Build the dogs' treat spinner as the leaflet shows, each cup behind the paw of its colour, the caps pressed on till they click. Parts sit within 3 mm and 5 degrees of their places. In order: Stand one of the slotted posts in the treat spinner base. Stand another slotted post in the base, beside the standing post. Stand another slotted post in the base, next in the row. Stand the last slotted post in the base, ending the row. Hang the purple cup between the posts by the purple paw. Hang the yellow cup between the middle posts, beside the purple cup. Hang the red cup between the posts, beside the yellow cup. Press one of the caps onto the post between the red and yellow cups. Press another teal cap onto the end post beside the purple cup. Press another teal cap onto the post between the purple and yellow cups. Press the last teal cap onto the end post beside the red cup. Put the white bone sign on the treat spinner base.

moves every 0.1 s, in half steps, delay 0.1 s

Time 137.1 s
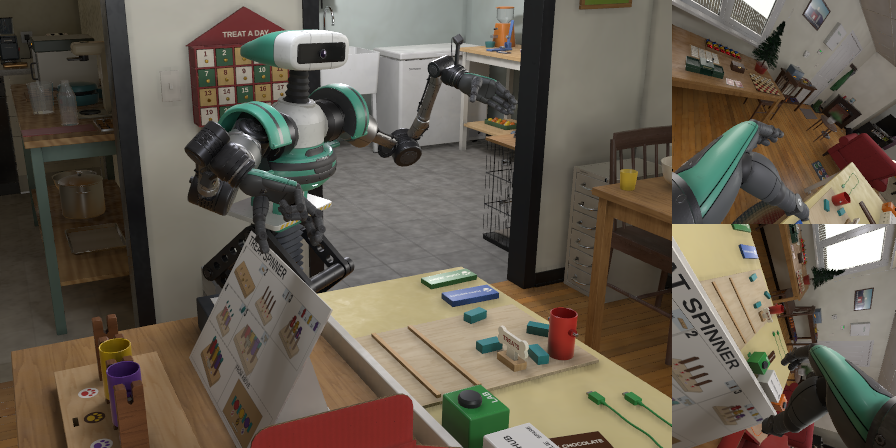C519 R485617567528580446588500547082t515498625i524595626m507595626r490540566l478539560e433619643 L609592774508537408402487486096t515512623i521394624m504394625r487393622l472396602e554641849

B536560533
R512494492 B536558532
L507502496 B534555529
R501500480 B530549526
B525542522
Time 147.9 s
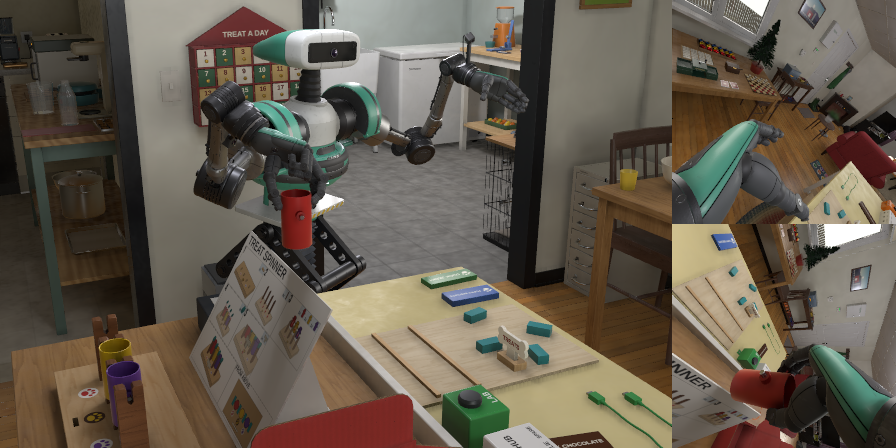C519 R479601574518579442595501530046t515511624i524573626m506572625r490542556l478542551e433616647 L612592767503538407401487492096t515512623i521394624m504394625r487393622l472396602e564641848

B476462469
B478466472
B481471477
B486477481
B491480483
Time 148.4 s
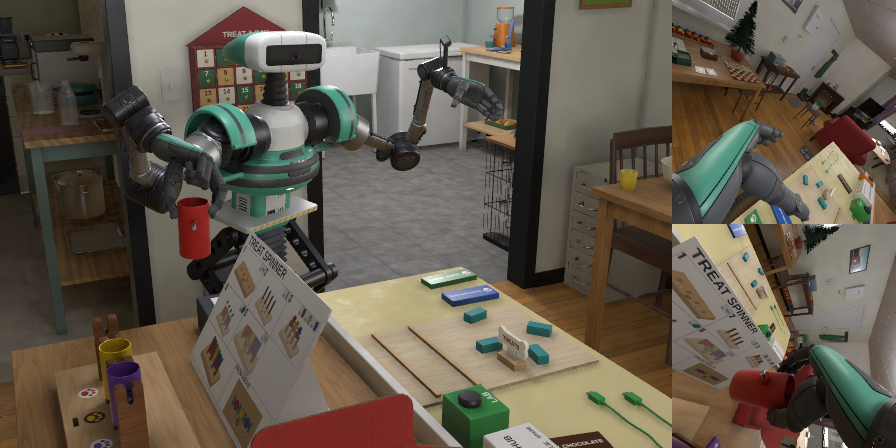C519 R438602565512579440598500520046t514511624i524573626m507572626r490543556l478542551e400616644 L589591745494538408401488502096t515512623i521394624m504394625r487393622l472396602e551641831

B496485487
hold
Rt502522497i498488497
L521510503
R507494502
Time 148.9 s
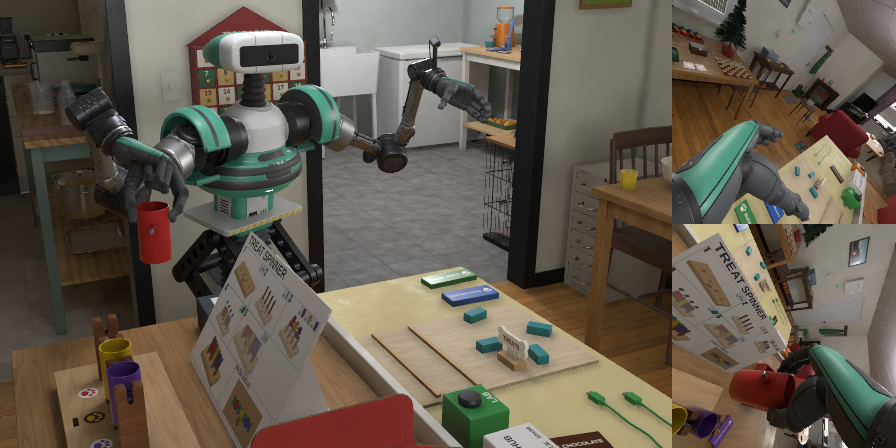C519 R425602562510579440599501517046t514511624i524573626m507572626r490543556l478542551e392617642 L583591736490538408401488505096t515512623i521394624m504394625r487393622l472396602e547643823

hold
hold
R498506486
hold
hold
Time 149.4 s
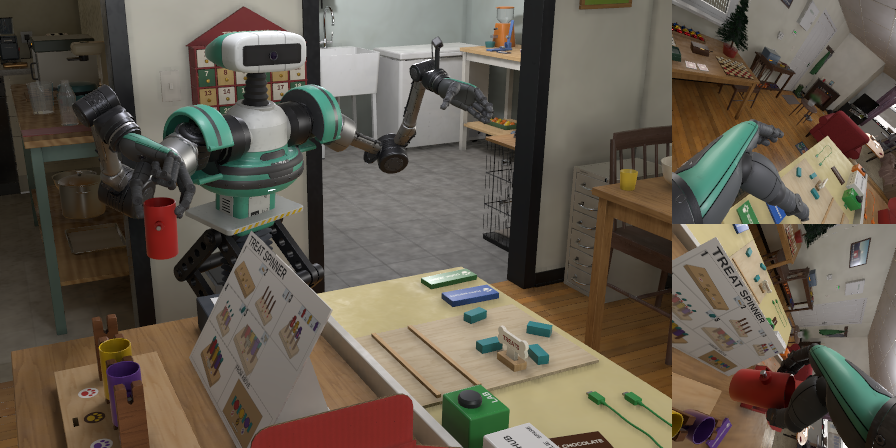C519 R426601564510579440599501517046t515511624i524573625m507572626r490543556l478542551e392617643 L583592738491538408401488505096t515512623i521394624m504394625r487393622l472396602e547643825

Rt503522497m499490497
R501500492 L502502496
R483508496
R457520503500498500500
R430534508500492500500
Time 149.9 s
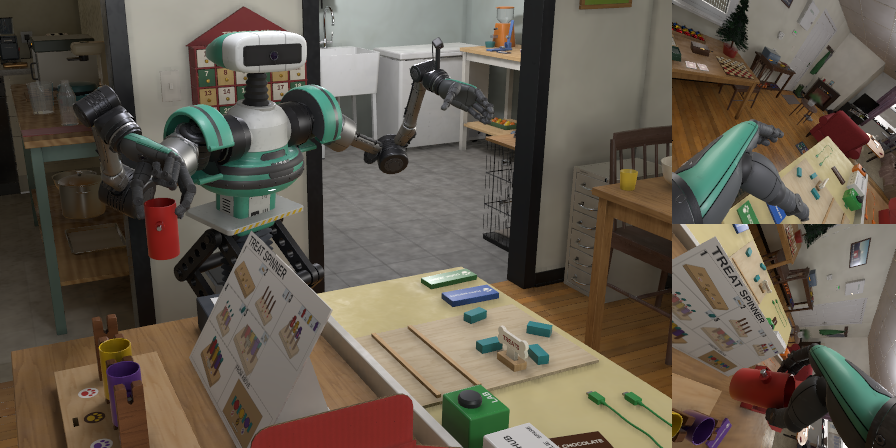C519 R426601564510579440599501517046t516511625i524573625m506572626r490543556l478542551e392617643 L584592738491538408401488505096t515512623i521394624m504394625r487393622l472396602e546644824

R414546511503484500500
R411562513504480502500
R415574512504480502500e457534529
R428588509504480502500e452534536
R441596506504480502500e455532536
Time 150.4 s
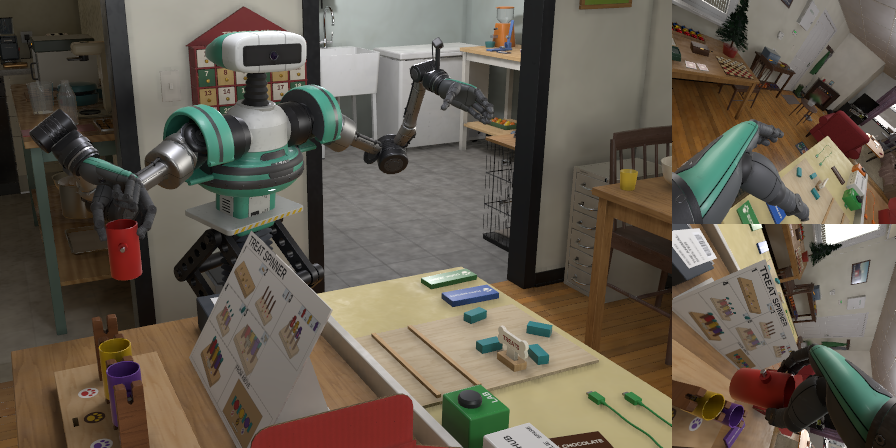C519 R406614569517580442596501529046t516511625i524573625m506572626r490543556l478542551e382625648 L584592738491538408401488505096t515512623i521394624m504394625r487393622l472396602e546644824

R457602503503482500500t500522497e469538532
R476606497503486500500e478542530
R492598494501490502500e484540527
R499586493501496502500
R500572494
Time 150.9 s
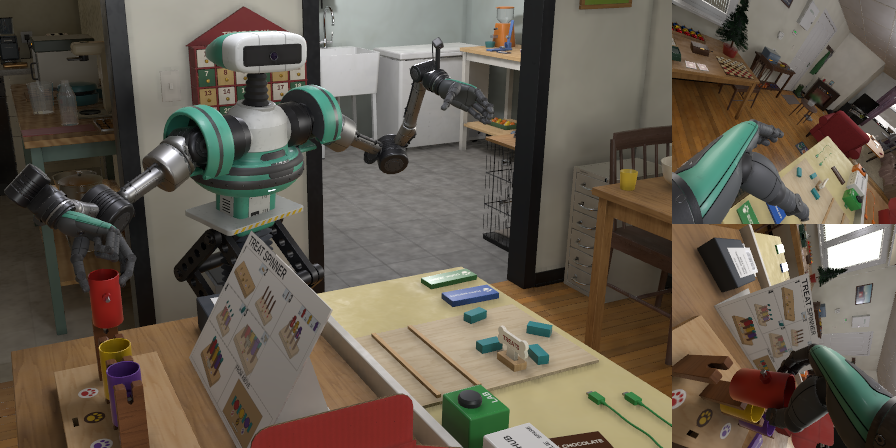C519 R396639572525580446591500542046t516511624i524573625m506572626r490543556l478542551e375633655 L584592738491538408401488505096t515512623i521394624m504394625r487393622l472396602e546644824

R502560493
R502540493
R502520493
hold
hold
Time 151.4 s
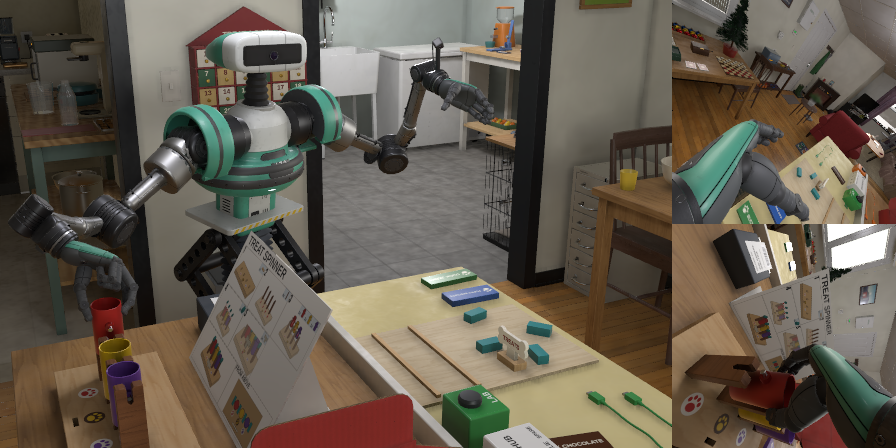C519 R396651572525580446591500542046t516511624i524573625m506572626r490543556l478542551e376639657 L584592738491538408401488505096t515512623i521394624m504394625r487393622l472396602e546644824

hold
hold
hold
R503502492
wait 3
R500506494499496498500
R498510494497494500500
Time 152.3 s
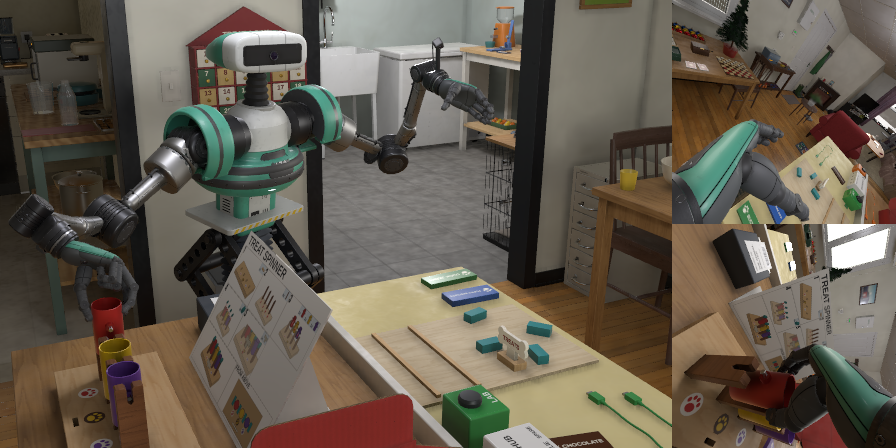C519 R396651572525581446591500542046t516511624i524573625m506572626r490543556l478542551e376638657 L584592738491538408401488505096t515512623i521394624m504394625r487393622l472396602e546644824

R498518494
R500524494500498500500
R502526493
R502526493
R502526493
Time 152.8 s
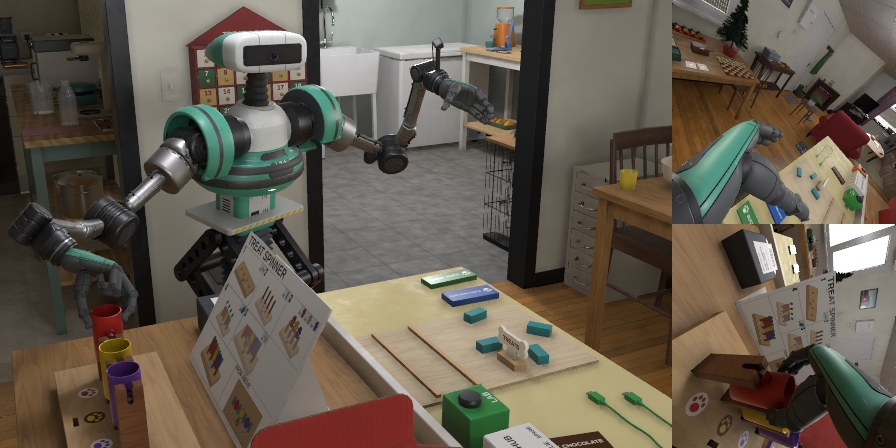C519 R395655572526580446590501545046t516511624i524573625m506572626r490543556l478542551e377640658 L584592738491538408401488505096t515512623i521394624m504394625r487393622l472396602e546644824

R502528493
R502528493
R502524493t499522497
R502518493
R502514493
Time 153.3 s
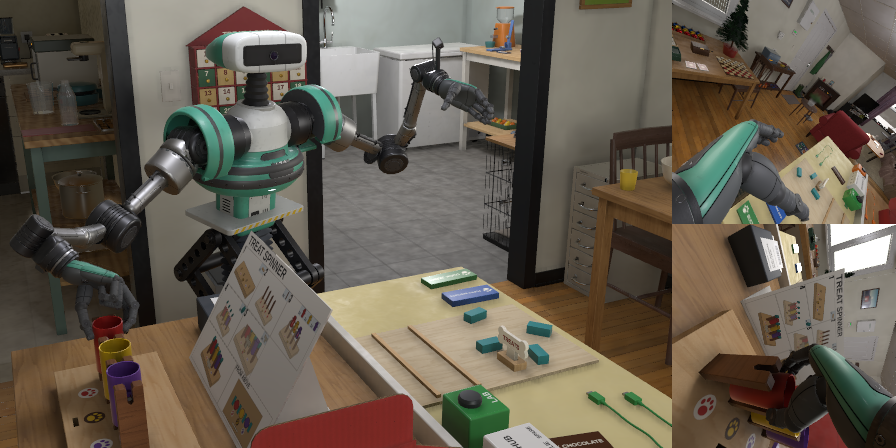C519 R395660572526580446590501545046t515511624i524573625m506572626r490543556l478542551e377642659 L584592738491538408401488505096t515512623i521394624m504394625r487393622l472396602e546644824

hold
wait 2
R502504493t501511499i499494499m500495498
R502502493t501500500i500499500m500499500
Rt500499500i500501500m500501500
R503498495t500499500i500502500m500502500
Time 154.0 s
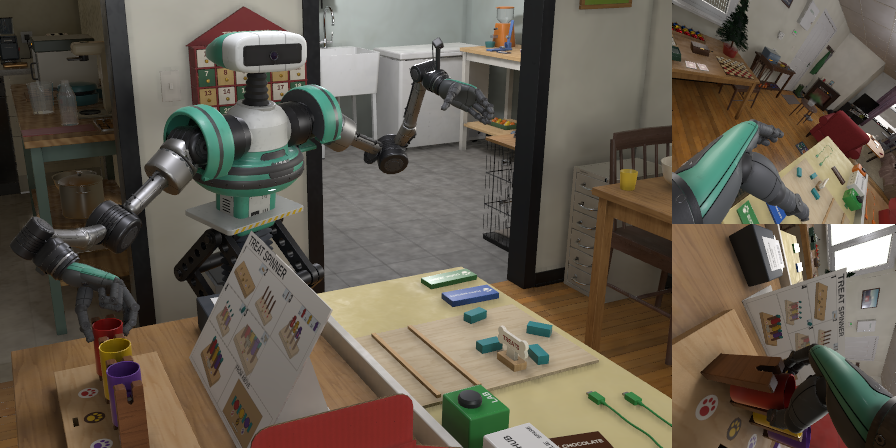C519 R395661572526580446590501544048t514510624i524573626m506572625r490543556l478542551e377642659 L584592738491538408401488505096t515512623i521394624m504394625r487393622l472396602e546644824

R503482495t499499500i500503500m500503500
R502464493t499498500i500503500m500503500
R503452492502510499500t500494500i500511500m500512500r500500503l500499503
R506452492503520497500t501489500i500515500m500516500r500499504
R509454492505530496500t501490500i500515500m500516500r500498507l501498506
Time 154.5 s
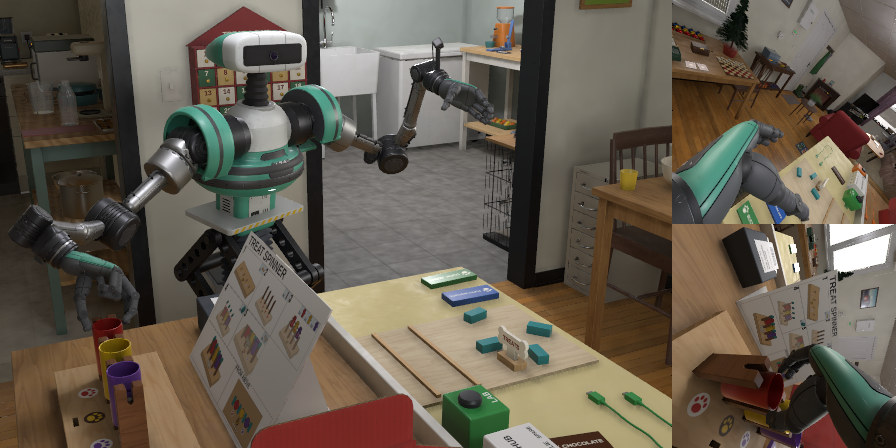C519 R395654572525580445591501543057t514506624i524579626m506578626r490543556l478541551e377640658 L584592738491538408401488505096t515512623i521394624m504394625r487393622l472396602e546643824

R512458492506534495500t501495500
R515460490506536495500t500501500r500501503l500500503
R518458487506538495500r500500502l500500502
R519458486505538496500t500502500r500500502l500500502
R521458487505538496500
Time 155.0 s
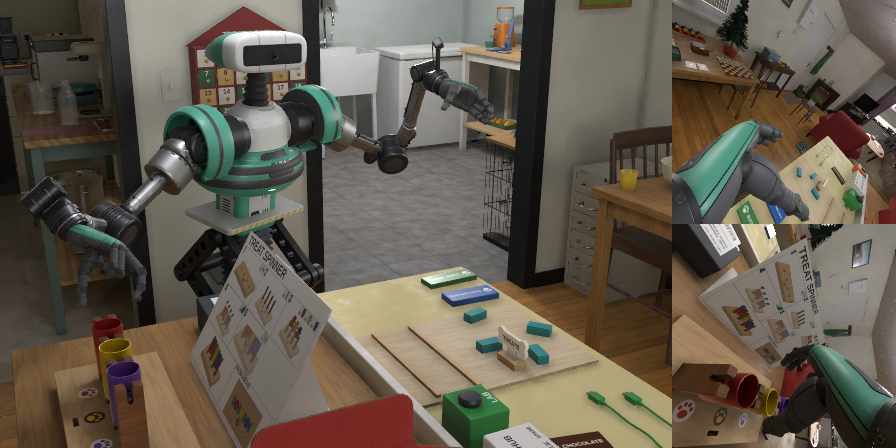C519 R398642571511582444599496514079t515499624i524593626m507594626r490542563l478540557e377643659 L584592738491538408401488505096t515512623i521394624m504394625r487393622l472396602e546644824

R522458486506538495500
R521458485506538495500r500499501l501500501
R522458483505538496500e489490502
R522458483505536496500
R524460485506536495500
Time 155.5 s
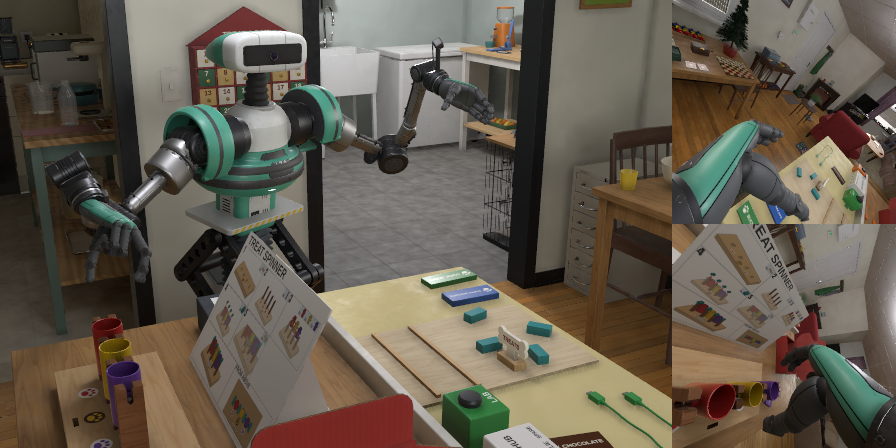C519 R402631568495584446598493480079t515500624i524593626m507594626r490540566l479539559e376641659 L584592738491538408401488505096t515512623i521394624m504394625r487393622l472396602e546644824

R522460483506536495500
R522464483505536496500
R519468486505532496500
R518474487505528496500
R514480488503522497500
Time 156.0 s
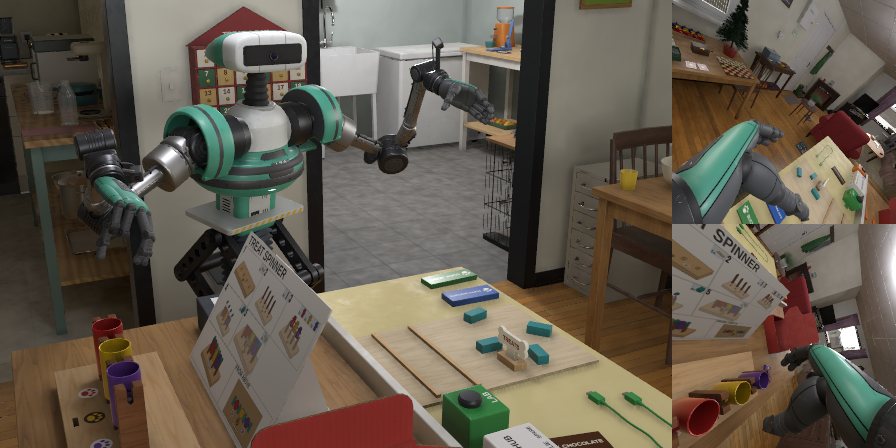C519 R406621566482587454586492450079t515500624i524593626m507594626r490540566l479539560e375633656 L584592738491538408401488505096t515512623i521394624m504394625r487393622l472396602e546644824

R509490489502514499500
R506498492
hold
hold
B501503502
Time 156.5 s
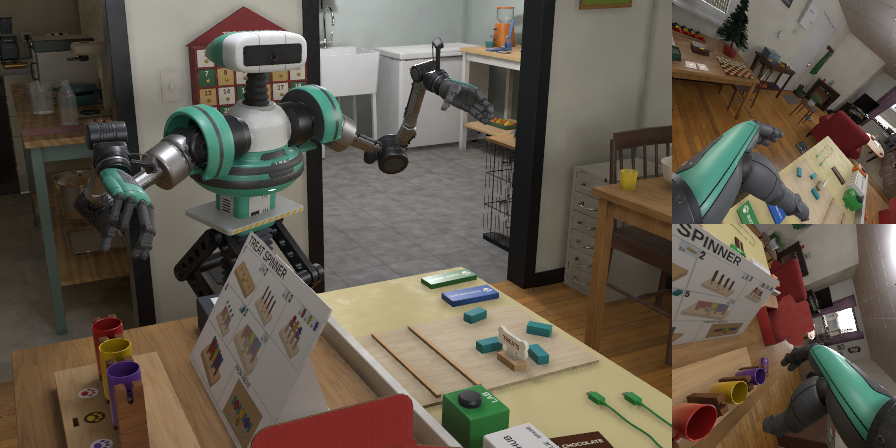C519 R407618566478588458580492440079t515500624i524593626m507594626r490540566l479539560e374629655 L584592738491538408401488505096t515512623i521394624m504394625r487393622l472396602e546644824

B506512507
B513524514
B520537522
B524547528
B528555532
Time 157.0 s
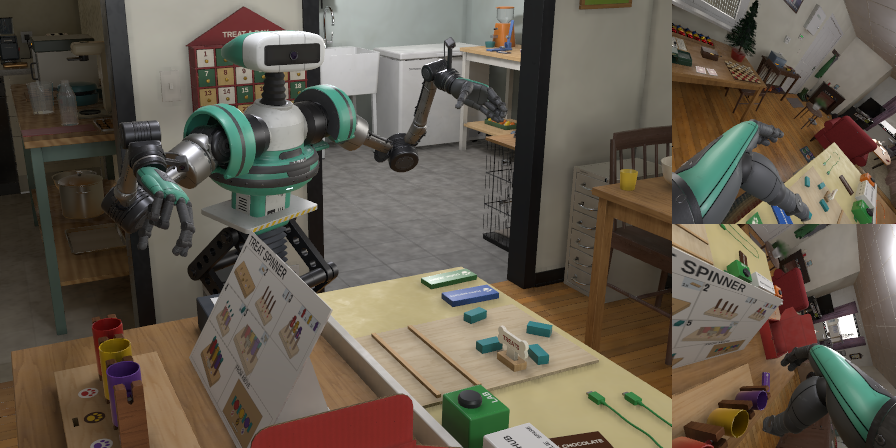C519 R429618569479588457583492444079t515500624i524593626m507594626r490540566l479539560e387629656 L598594749495538407401487500096t515512623i521394624m504394625r487393622l472396602e553643831

B528558534
B527557534
B525552532
L508502493 B523545528
B519536522
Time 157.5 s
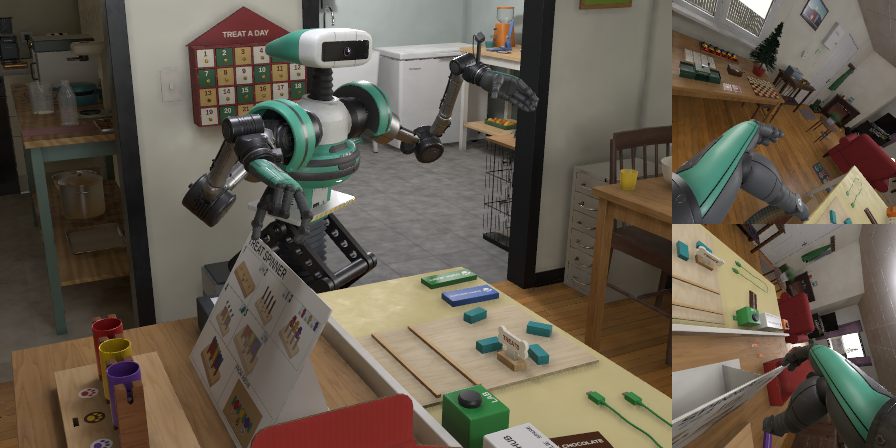C519 R478618580485588455588491454079t515500624i524593626m507594626r490540566l479539560e428630662 L625592779505538408401487489096t515512623i521394624m504394625r487393622l472396602e574641856

B513524515
B506511507
B505507505
L493494485 B512514510
B522526519
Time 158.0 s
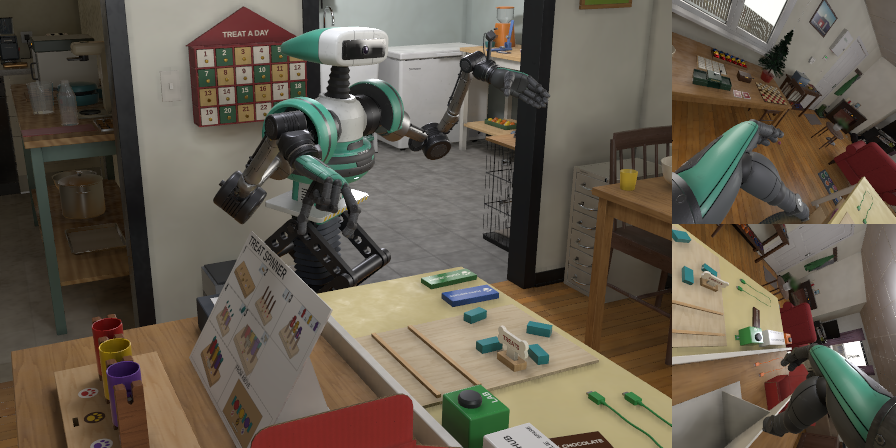C519 R495618585487588454590491458079t515500624i524593626m507594626r490540566l479539560e445630666 L633592789509538408402488485096t515512623i521394624m504394625r487393622l472396602e581641867

B531537526
B537545530
B541549533
B541550534
B538547533
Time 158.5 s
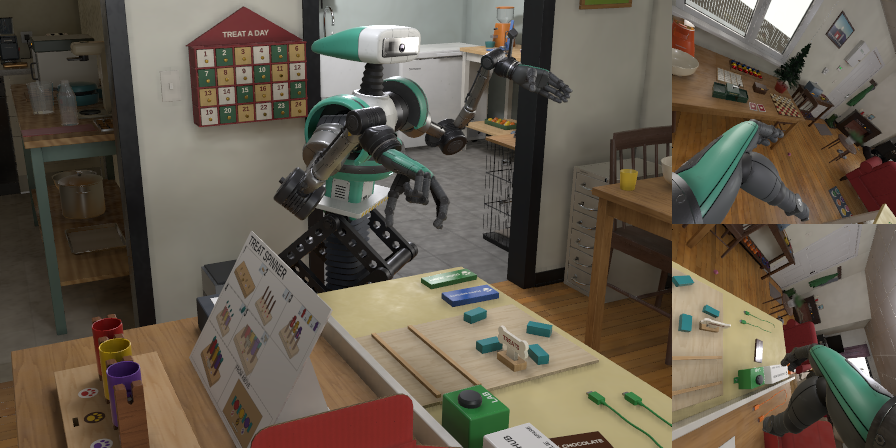C519 R542618596491588453594492467079t515500624i524593626m507594626r490540566l479539560e479630671 L659593814518538409404487475096t515512623i521394624m504394625r487393622l472396602e596641883

B534542529
B528534524
B521524518
B511513510
hold
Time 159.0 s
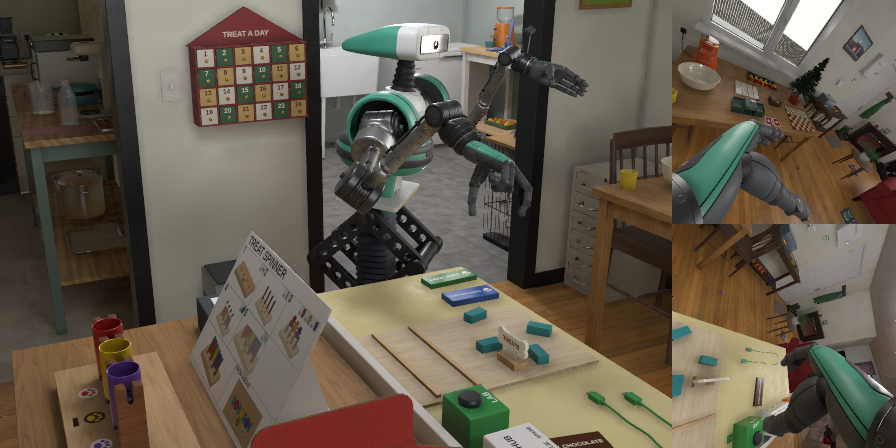C519 R580618610495588452597492475079t515500624i524593626m507594626r490540566l479539560e513630679 L678593837526537411406487467096t515512623i521394624m504394625r487393622l472396602e610641902

hold
hold
hold
hold
hold
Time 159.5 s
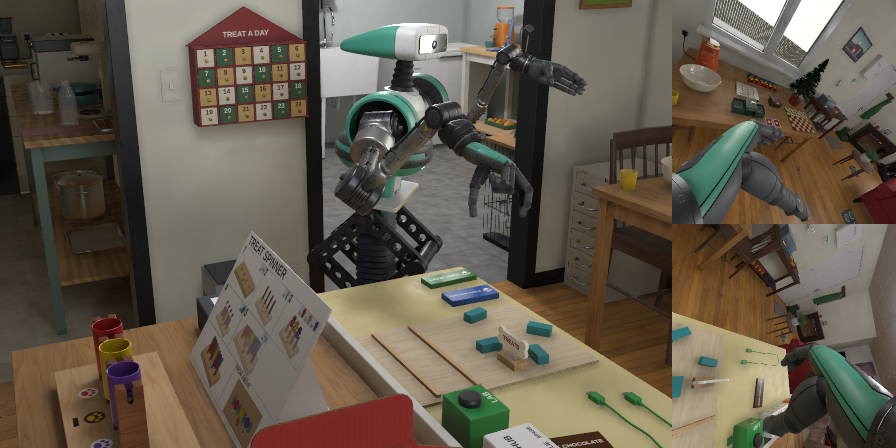C519 R579618610496588452597491475079t515500624i524593626m507594626r490540566l479539560e515630680 L677592837526538411406488467096t515512623i521394624m504394625r487393622l472396602e610641903

hold
hold
hold
hold
R499508514503512500500 L506502495
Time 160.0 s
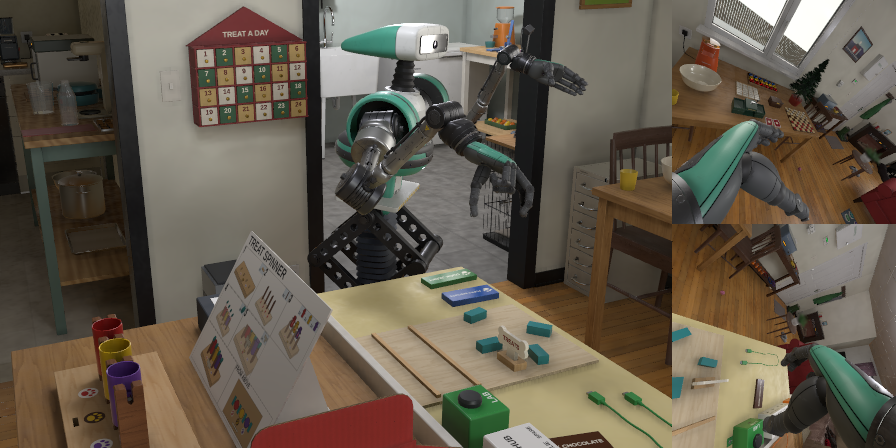C519 R579618610496588452597491475079t515500624i524593626m507594626r490540566l479539560e515630680 L677592837526538411406488467096t515512623i521394624m504394625r487393622l472396602e610641903

R496514535504524499500 L503500495
R502530546504532499500
R517544541506536500500
R532562528507540499500
R546572513507540499500
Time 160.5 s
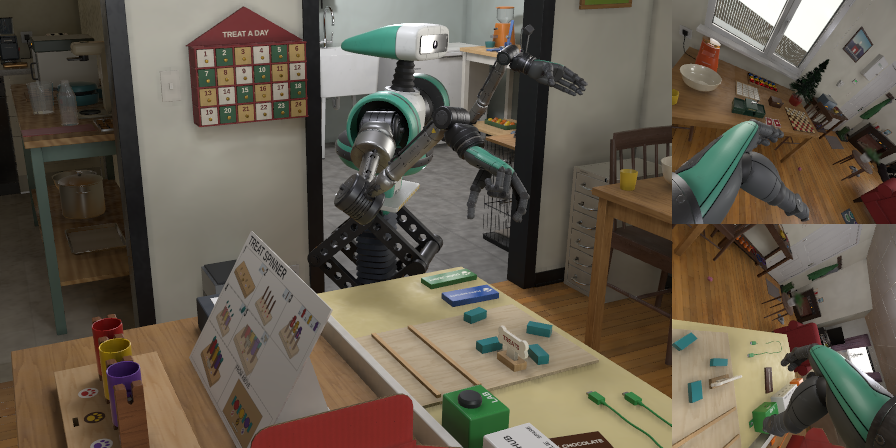C519 R580625620485589457588492453079t515500624i524593626m507594626r490540566l479539560e515637683 L677592837526538411406487467096t515512623i521394624m504394625r487393622l472396602e610641903

R554582498509538498500
R556586488509538498500
R555592478509540498500
R557596472506540498500
R555600463506540498500
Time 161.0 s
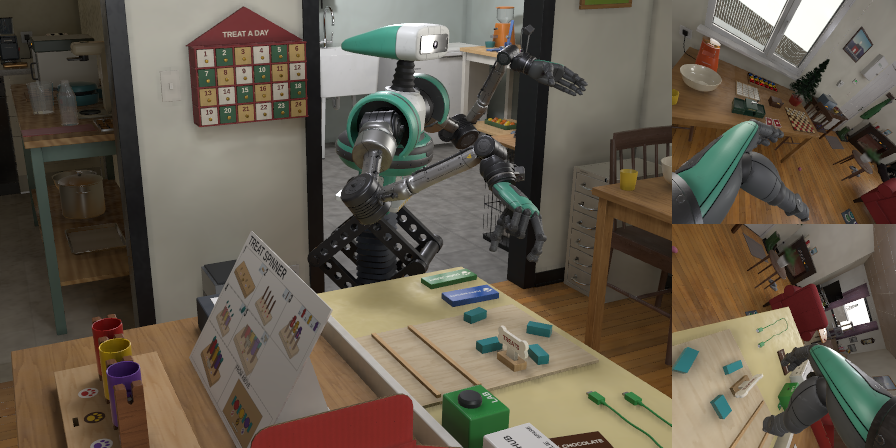C519 R592646619473592471566495425079t515500624i524593626m507594626r490540566l479539560e518637682 L677592837526538411407488467096t515512623i521394624m504394625r487393622l472396602e610641903

R553604457507538496500
R547604454507538496500
R543602452507536496500
R535592451506532498500
R529582454504526499500
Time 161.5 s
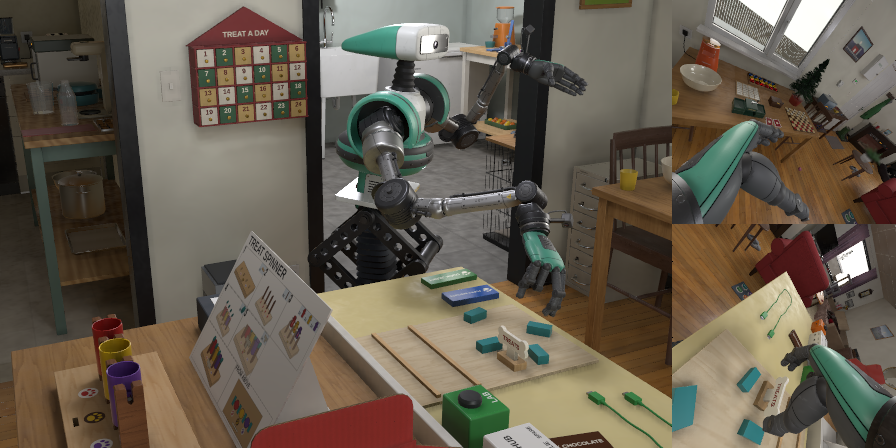C519 R602670611468594486537499407079t515500624i524593626m507594626r490540566l479539560e538640682 L677592837526538411407487467096t515512623i521394624m504394625r487393622l472396602e610641903

R520568459504522499500
R517556464503518497500
R512536474
R508520482500504500500
hold
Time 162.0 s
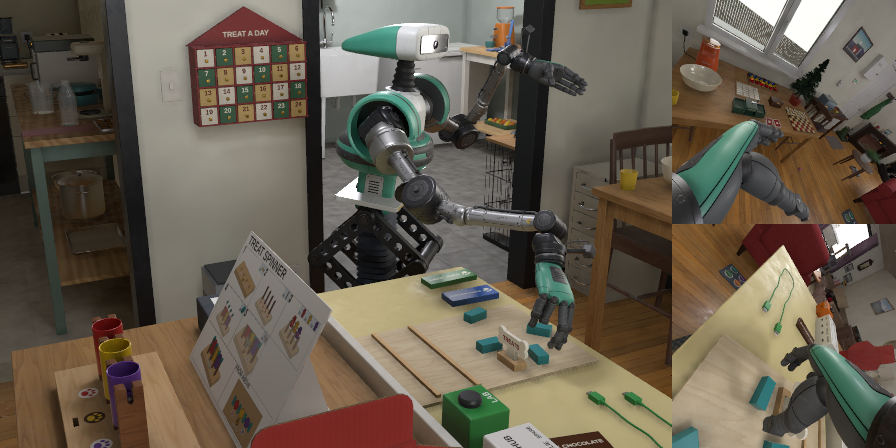C519 R606682605467594493523501403079t515500624i524593626m507594626r490540566l479539560e554639685 L677592837526538411407487467096t515512623i521394624m504394625r487393622l472396602e610641903

hold
R506506489
hold
R505506490
hold
R505508490
hold
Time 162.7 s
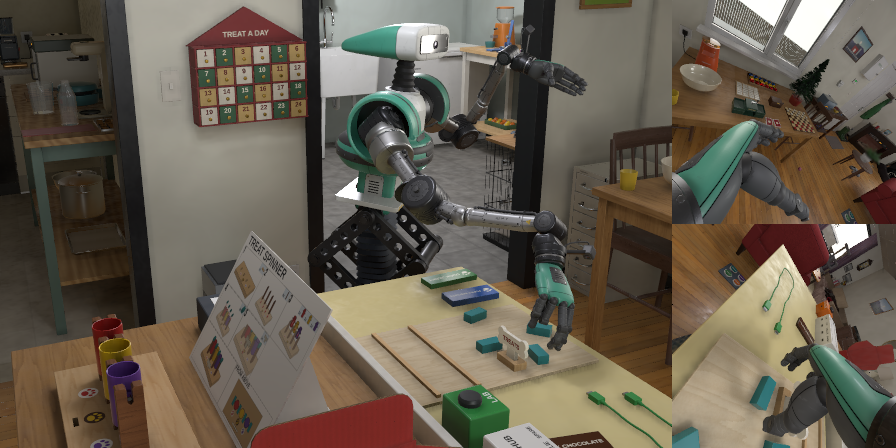C519 R605682605466594493523501403079t515500624i524593626m507594626r490540566l479539560e554639685 L677592837526538411406487467096t515512623i521394624m504394625r487393622l472396602e610641903

hold
hold
R505518488t500505500i500496500m500496500
R502530487502500499500
R500536487m500496500
R501534486502498499500t500504500i500496500m500495500
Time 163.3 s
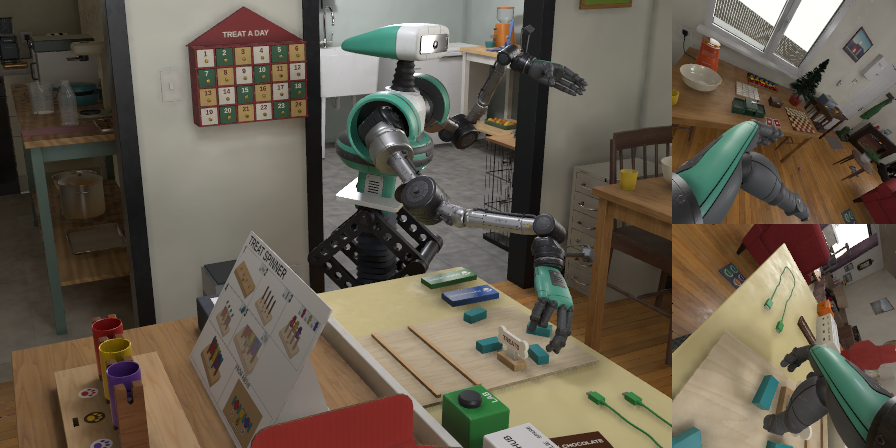C519 R605685605467594494523501403072t515503624i524590626m506591626r490540566l479539560e554640686 L677592837526538411406487467096t515512623i521394624m504394625r487393622l472396602e610641903

R502532487t500504500m500495500
R502530487t500504500i500497500m500495500
R504526486t500504500i500496500m500495500
R504522486t500504500i500496500m500495500
R505518488t500504500i500496500m500494500
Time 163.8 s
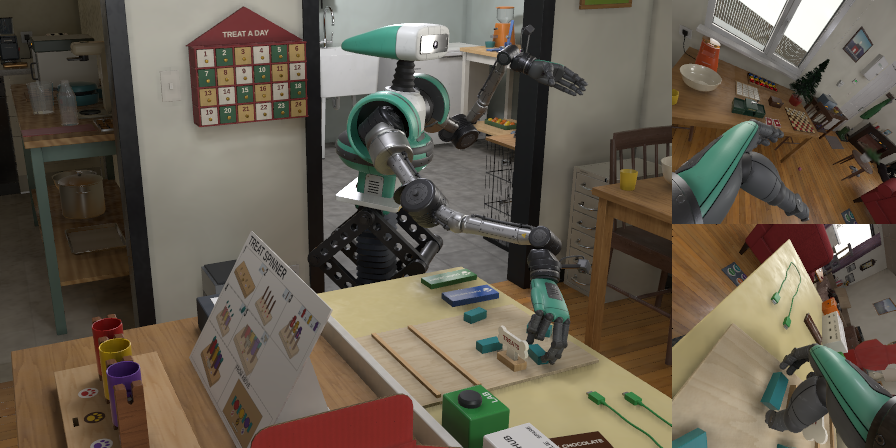C519 R604691605467594494524502403061t515508624i524586626m506584626r490540566l479539560e554642686 L677592837526538411406487467096t515512623i521394624m504394625r487393622l472396602e610641903

R505516488t500504500i500496500m500494500
Rt500504500i500495500m500494500
Rt500504500m500494500
Rt500499500i500495500m500499500
Ri500495500m500499499 L505500490
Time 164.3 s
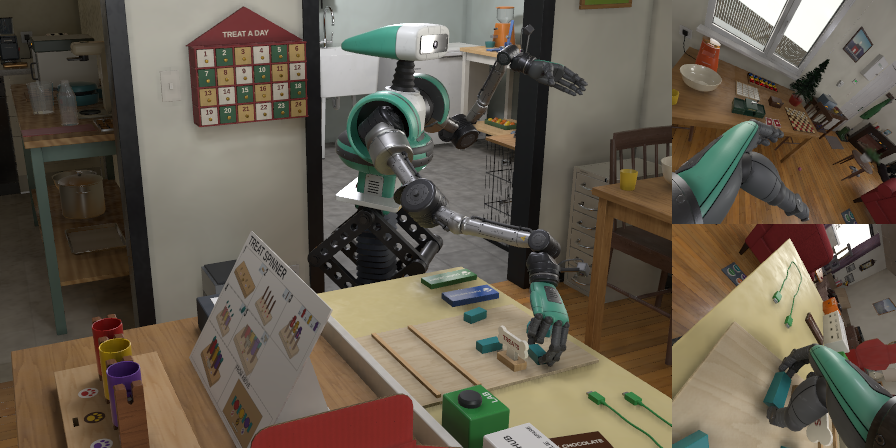C519 R604692604467594493524501403050t515513625i524581626m506576626r490540566l479539560e554642687 L677592837526538411406487467096t515512623i521394624m504394625r487393622l472396602e610641903

Ri500495500
Ri500495500
Ri500494500
R506508489i500494500
R506504489i500494500
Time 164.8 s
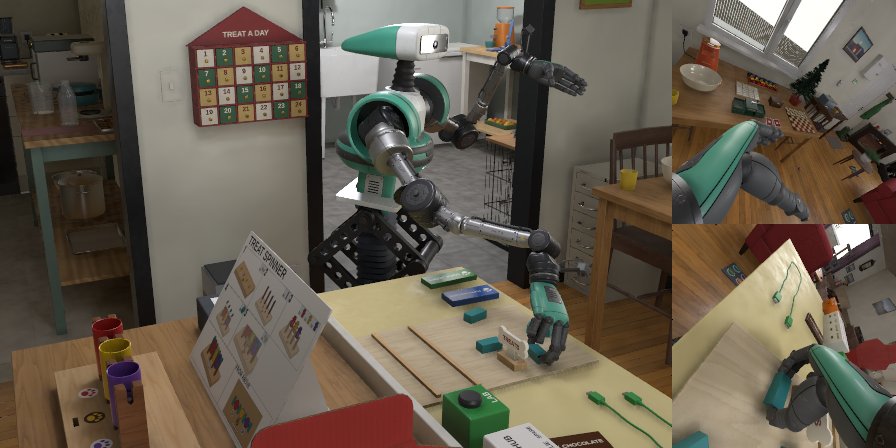C519 R604692604468594493524501403050t515511624i523576626m506576625r490540566l479539560e554642687 L677592837526538411406487467096t515512623i521394624m504394625r487393622l472396602e610641903

R505496488t500510499i500495499m500496499
R505486488t502529495i499488497m500488497r500500498l500500498
R505476488t504545487i498480494m499481493r500500497
R506470489t505547484i498477493m499479492l501500497
R504468489t505547483i497474492m499477491r500500497
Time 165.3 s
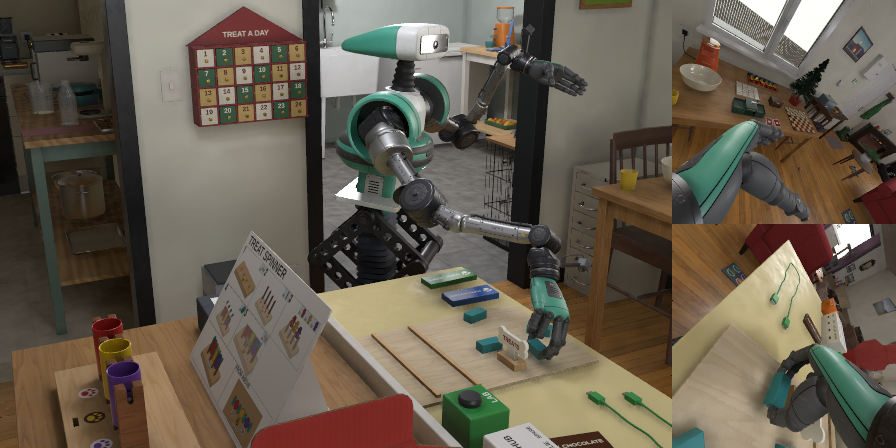C519 R604689604467594494524502403045t515514624i524574626m507574625r490540564l479539558e553641686 L677592837526538411406487467096t515512623i521394624m504394625r487393622l472396602e610641903

R505468490503488500500r500500497l501501497
R503466492503476500500
R500458494504466499500t504540488i498477494m499480494r500500497l500500498
R499448498506462498500t503534491i499481495m499483495l500500498
R497442500506462498500t504537490i499479495m499482495r500501497l500500498
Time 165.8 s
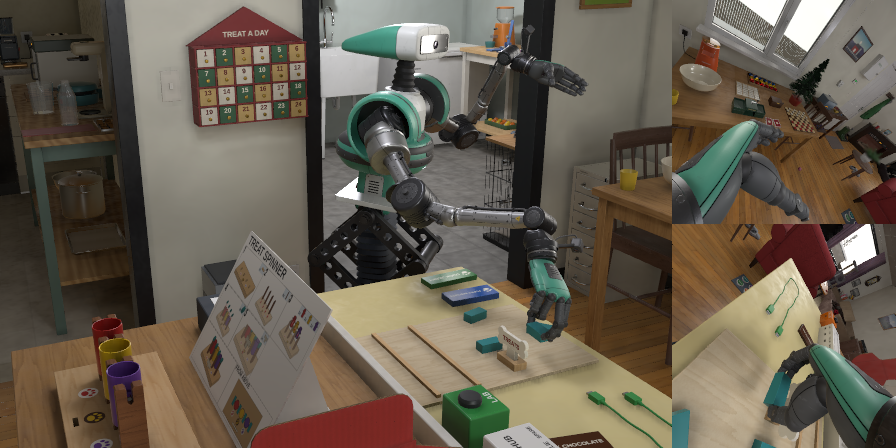C519 R603679605469594490538503407044t515515624i523574626m507574625r490540560l479540555e547641684 L677592837526538411406487467096t515512623i521394624m504394625r487393622l472396602e610641903

R496440501506462498500m499482494l500501498
R496438501506462498500t504541487i497477494m499480493r500501498l500501498
R494436500506462498500t505545484i497475492m499478491r500501498
R493434501506462498500t505547483i497474492m499477491l500501499
R493434501506462498500t505543486i497476493m499479492r499501499l500501499
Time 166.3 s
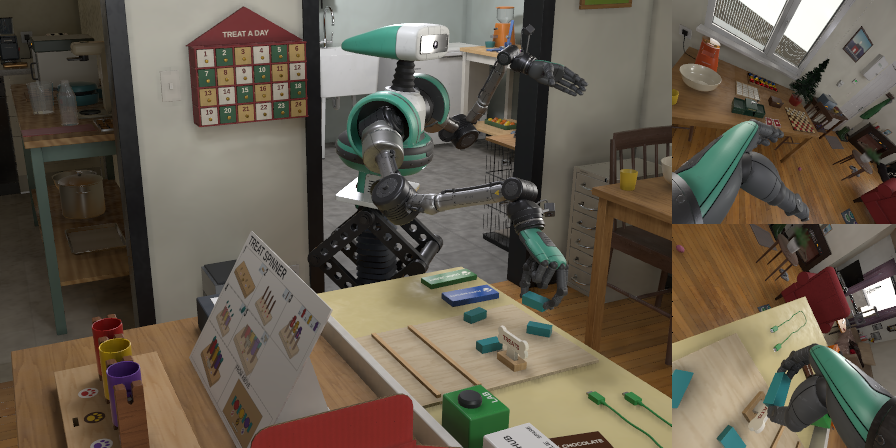C519 R601662607475595484567506426044t515514624i524574626m506574625r490541557l478541552e536637680 L677592837526538411406487467096t515512623i521394624m504394625r487393622l472396602e610642903

R491432502506462498500t504539488i497479494m499481493r499502499
R493432501506460498500t504538489m500482494
R493432501506460498500t503537489i498480494
R493434501506462498500t503536490i499480495m500483494
R493432501506462498500t503535491i499481495
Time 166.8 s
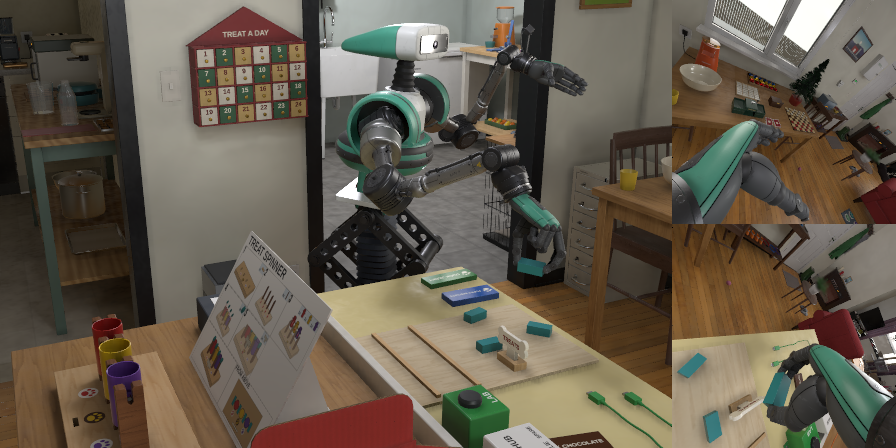C519 R598644609483597481588507454044t515514624i523573626m506573625r490543555l478542551e531630678 L677592837526538411406487467096t515512623i521394624m504394625r487393622l472396602e610642903

R492434499506462498500m499484495
R492436499506462498500
R492438499506462498500
R492442497504464499500
R495448494504468499500
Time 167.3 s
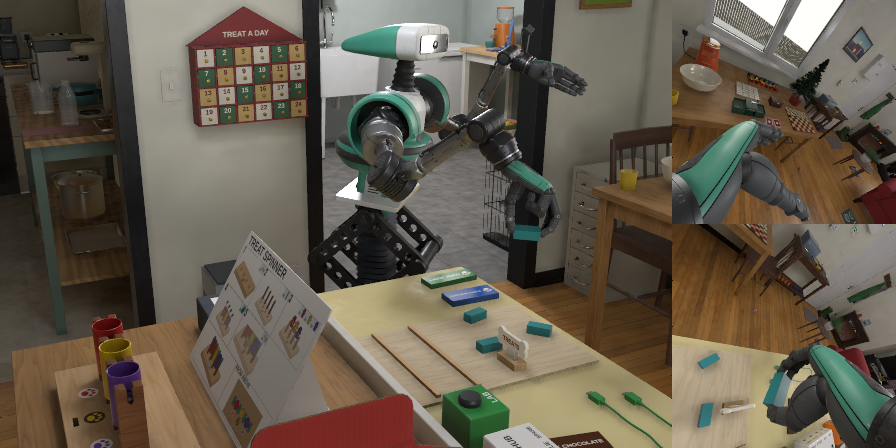C519 R596627612491598480599506486045t515514624i524573626m506573625r490543555l478542551e534621676 L677592837526538411406487467096t515512623i521394624m504394625r487393622l472396602e610641903

R498458494504472499500
R501468492504476499500
R501482489502486499500
hold
hold
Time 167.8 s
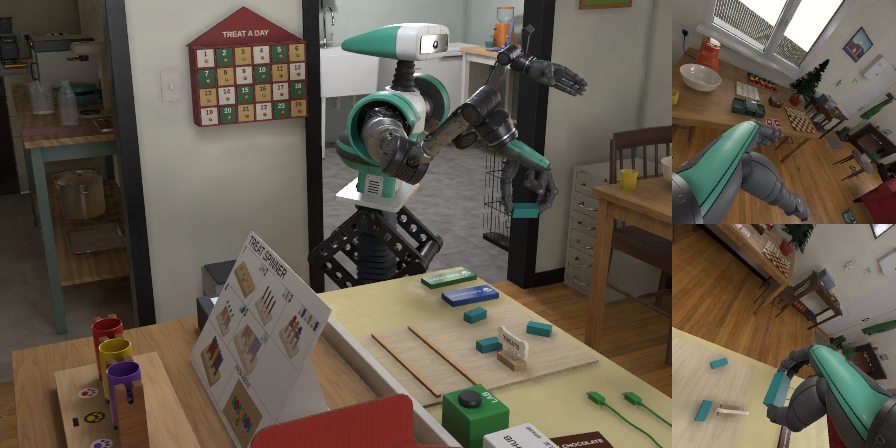C519 R594617614497598481599505509045t515514624i524573626m506573625r490543555l478542551e541612675 L677592837526538411406487467096t515512623i521394624m504394625r487393622l472396602e610641903

hold
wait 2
B497497499
B493492497
B487485494
R498500483 B482480492
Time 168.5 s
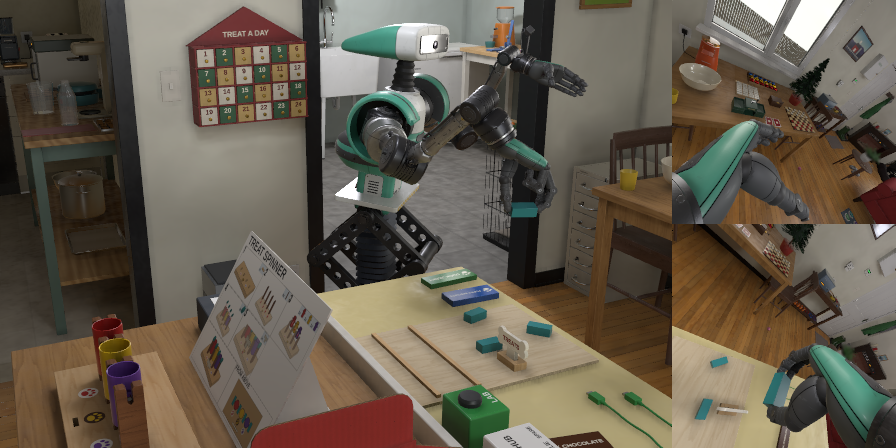C519 R593617613496598481599505509045t515514624i524573626m506573625r490543555l478542551e538612675 L677593836526538411406487467096t515512623i521394624m504394625r487393622l472396602e609641902

B476474490
B472470488
B468466486
B466464485
B464461484
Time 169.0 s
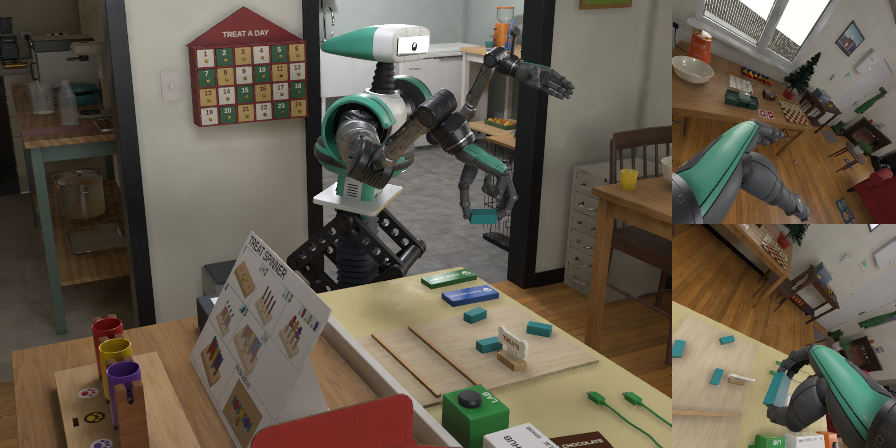C519 R569617603496598481600505505045t515514624i524573626m506573625r490543555l478542551e517612666 L661593822523538410405487471096t515512623i521394624m504394625r487393622l472396602e597641891

B463460484
B463460483
B464461484
B465462485
B467465486
